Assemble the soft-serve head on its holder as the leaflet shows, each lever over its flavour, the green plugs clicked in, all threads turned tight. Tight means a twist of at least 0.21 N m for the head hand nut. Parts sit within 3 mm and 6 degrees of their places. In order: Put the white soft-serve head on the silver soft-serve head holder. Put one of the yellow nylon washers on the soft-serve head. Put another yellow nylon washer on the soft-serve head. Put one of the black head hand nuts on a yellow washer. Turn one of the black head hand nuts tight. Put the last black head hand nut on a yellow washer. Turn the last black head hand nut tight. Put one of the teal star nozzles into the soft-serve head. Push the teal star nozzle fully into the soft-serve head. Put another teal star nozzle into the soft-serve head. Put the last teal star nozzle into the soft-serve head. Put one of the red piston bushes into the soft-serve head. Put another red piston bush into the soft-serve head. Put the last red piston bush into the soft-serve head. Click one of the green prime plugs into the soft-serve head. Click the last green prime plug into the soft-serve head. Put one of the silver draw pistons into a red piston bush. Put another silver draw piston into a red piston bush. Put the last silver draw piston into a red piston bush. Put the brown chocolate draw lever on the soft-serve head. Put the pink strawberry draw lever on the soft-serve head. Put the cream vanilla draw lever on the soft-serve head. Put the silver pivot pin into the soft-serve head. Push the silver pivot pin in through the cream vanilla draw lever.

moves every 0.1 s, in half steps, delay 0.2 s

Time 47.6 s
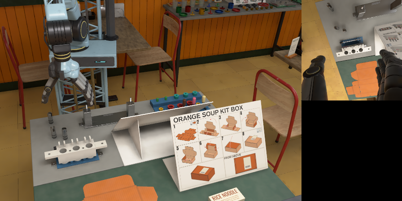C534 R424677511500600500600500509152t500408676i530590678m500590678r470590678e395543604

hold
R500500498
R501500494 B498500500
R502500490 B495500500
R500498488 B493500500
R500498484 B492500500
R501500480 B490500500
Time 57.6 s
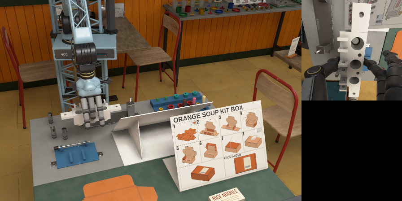C534 R444706535500600499533499406053t500460675i530596676m500537678r470596676e416553612

R545526590
R545528590
R541526585
R530520565
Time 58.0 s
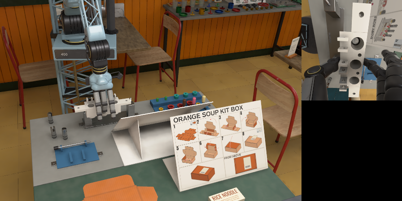C534 R454712555500600499533499406053t500460675i530595676m500537678r470595676e422550619

R518512539
R507506517
R503502507
hold
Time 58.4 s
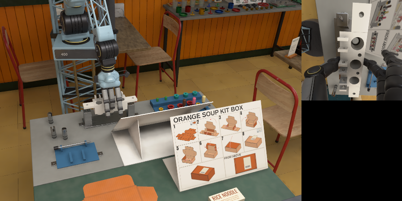C534 R459715565500600500533500406053t500460675i530595676m500537678r470595676e425550621

R500498500
hold
hold
hold
hold
